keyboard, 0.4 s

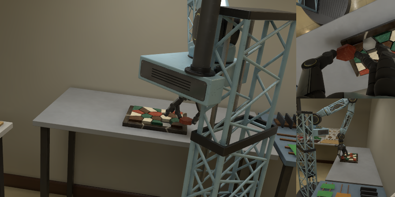R 254 598 1508, -2 100 8, -86 -6 50, 53, tips 0 -39 176, 30 98 175, 0 37 178, -30 98 176. Base. Camera 681, 3 33 94, 99 -11 0

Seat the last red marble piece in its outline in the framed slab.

> a65 f6 w25 i3 e44 j3 x14 ring 0 1 -1
